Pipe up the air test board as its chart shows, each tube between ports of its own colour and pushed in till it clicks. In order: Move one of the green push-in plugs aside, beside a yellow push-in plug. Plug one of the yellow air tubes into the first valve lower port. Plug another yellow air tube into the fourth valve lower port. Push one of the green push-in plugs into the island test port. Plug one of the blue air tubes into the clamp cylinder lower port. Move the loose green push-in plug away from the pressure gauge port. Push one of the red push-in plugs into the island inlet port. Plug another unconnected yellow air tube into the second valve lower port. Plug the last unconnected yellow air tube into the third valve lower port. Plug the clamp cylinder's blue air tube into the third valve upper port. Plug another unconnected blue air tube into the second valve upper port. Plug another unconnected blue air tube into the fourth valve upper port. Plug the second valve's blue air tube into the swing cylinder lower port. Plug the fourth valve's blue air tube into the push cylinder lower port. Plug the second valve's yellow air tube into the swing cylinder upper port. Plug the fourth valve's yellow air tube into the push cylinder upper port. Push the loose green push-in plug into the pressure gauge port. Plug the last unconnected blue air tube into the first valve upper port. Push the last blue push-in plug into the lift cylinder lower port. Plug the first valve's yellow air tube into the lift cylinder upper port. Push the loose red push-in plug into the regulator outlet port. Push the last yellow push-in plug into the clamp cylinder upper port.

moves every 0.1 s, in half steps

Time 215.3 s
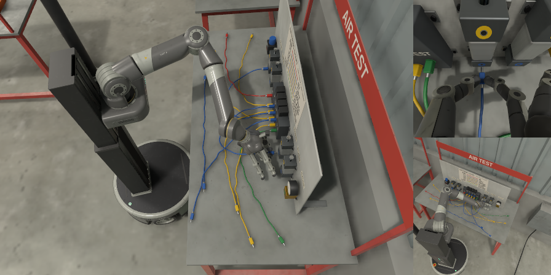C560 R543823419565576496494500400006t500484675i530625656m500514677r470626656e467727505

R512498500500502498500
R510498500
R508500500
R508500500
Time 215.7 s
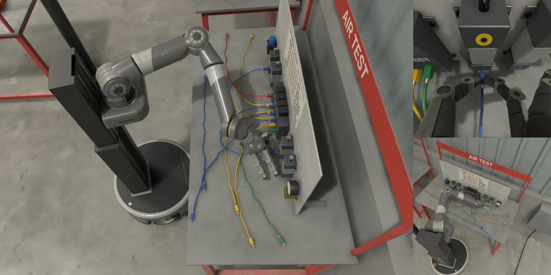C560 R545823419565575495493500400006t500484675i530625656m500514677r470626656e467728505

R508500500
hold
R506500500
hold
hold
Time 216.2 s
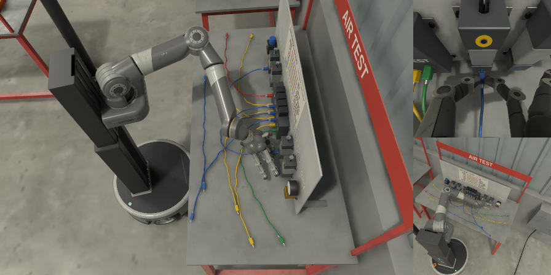C560 R545823419565576495493500400006t500484675i530625656m500514677r470626656e467728505

R512502500
R520502500
R520502500
R522502500
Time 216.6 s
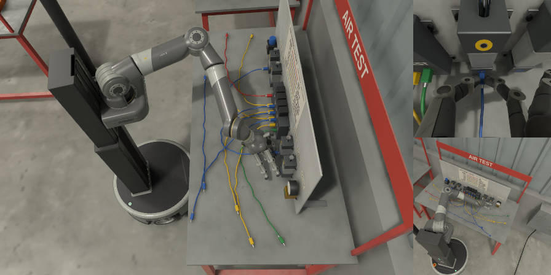C560 R547823419565576495493500400006t500484675i530625656m500514677r470626656e467728504

R524502500
R522502500
hold
R520500500
R518500500
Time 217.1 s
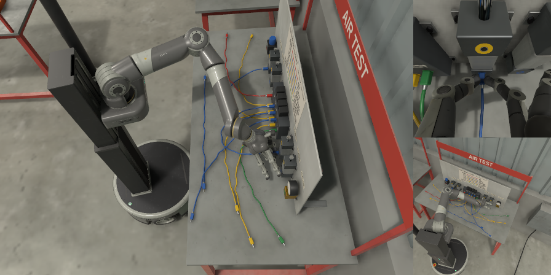C560 R548823419565576495493500400006t500484675i530625656m500514677r470626656e467728503

R516500500
R510500500
R506500500
R500500500
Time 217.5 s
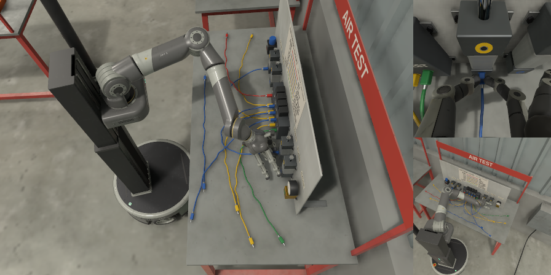C560 R548823419565576496493500400006t500484675i530625656m500514677r470626656e467728504

R498500500
R498500502
hold
R498500500
hold
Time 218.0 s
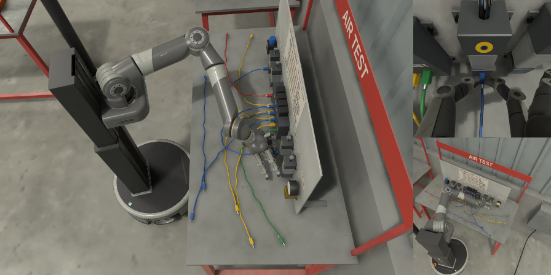C560 R548823419566575496493500400006t500484675i530625656m500514677r470626656e467728504

Rt500522489i500501499m500466481r500502498
Rt500508497m500488495r500501499
R500500500t500499500i500501500m500501500r500501500
R500498500t500498500m500502500
R502498500t500497500m500502500
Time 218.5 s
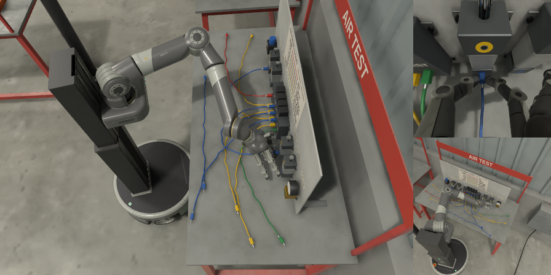C560 R547823419566575495493500400012t500482675i530625656m500517678r470626655e467727504

R502498500t500497500i500499502m500502500
R498494500i500497503
R490480500502504498500i500498503m500502500r500499501
R480466498506508496500t500498500i500501499m500502500
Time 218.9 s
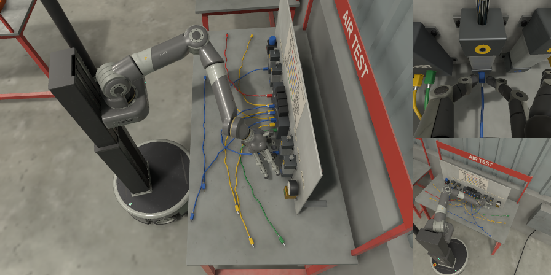C560 R546820419566575495491502400016t500479675i530624658m500519678r470626656e467726504

R466454492508512494500m500502500
R456444485510518492500r500499501
R448444479512522494500i500505496e486454506
R444452477516524496500t500499500i500503497m500501500e486454504
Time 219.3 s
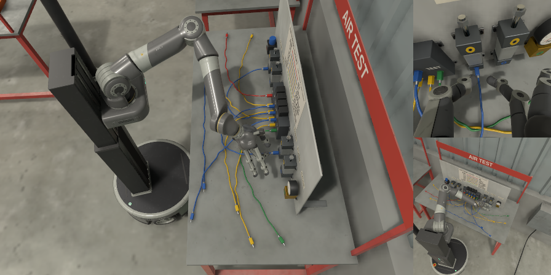C560 R536808416569572491476511403019t500478675i530623659m500520678r470625657e464716507

R452466477518526498500i500504497
R464476480520528500500i500501499
R468480482522528502500
R468482480522528504500
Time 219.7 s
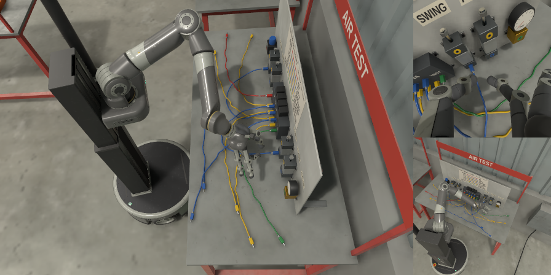C560 R527803411567574488456526414020t500477675i530623659m500521678r470625657e461706505

R466484478520528504500i500502498
R464486478518530504500
R462486476516530506500
R458486473516530506500
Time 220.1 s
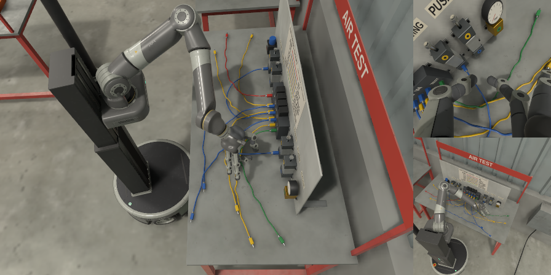C560 R519799406561578484437535431020t500477675i530622659m500521678r470625657e459698502

R454488469514530506500
R452490465512530508500e494482492
R448492463510532510500e496488496
R444494461508534510500e496492498
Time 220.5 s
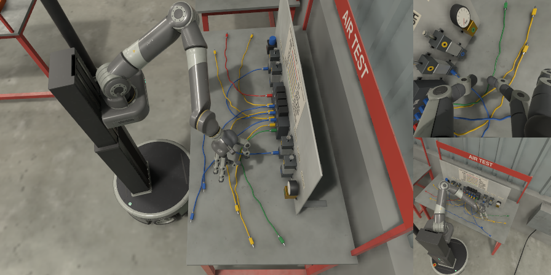C560 R507797398551583477420536452020t500477675i530622659m500521678r470625657e458694500

R442498459504532512500
R441500457500532514500
R441506457496532514500
R441510455492532514500
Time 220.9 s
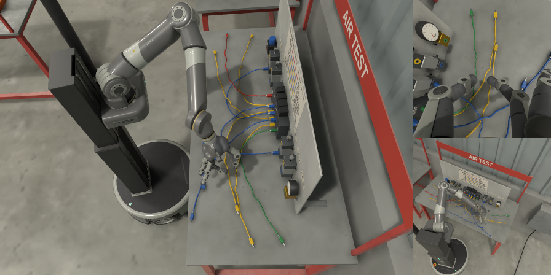C560 R493798388536587466408528474020t500477675i530622659m500521678r470625657e458695500

R439514455490530516500
R439518455488530516500
R439524455486528516500
R441528455484528516500e524578518
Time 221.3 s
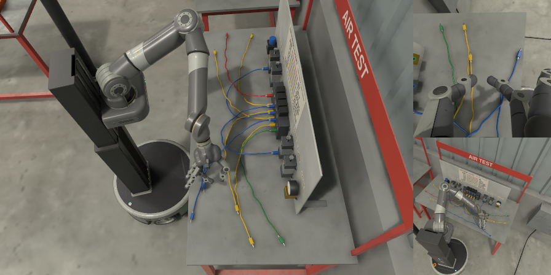C560 R478803378517586452401515493020t500477675i530622659m500521678r470625657e462704502

R441534455480526516500
R439540455478526516500
R437548455478526514500
R439554455480524512500
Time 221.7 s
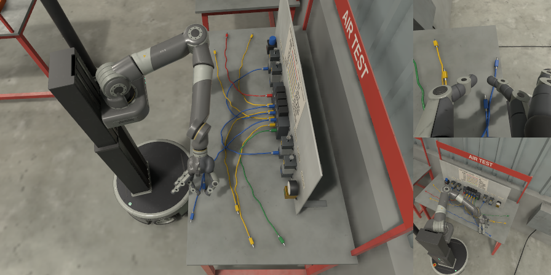C560 R464812367496578438401505512020t500477675i530622659m500521678r470625657e467725505

R444556461486518510500
R454552469494514506500
R466542478500510504500
R476532486502506504500
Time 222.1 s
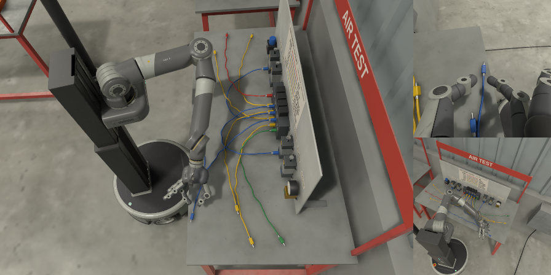C560 R455822361487575435402501521020t500477675i530622659m500521678r470625657e470739500

R488516492
hold
hold
hold
R498508488
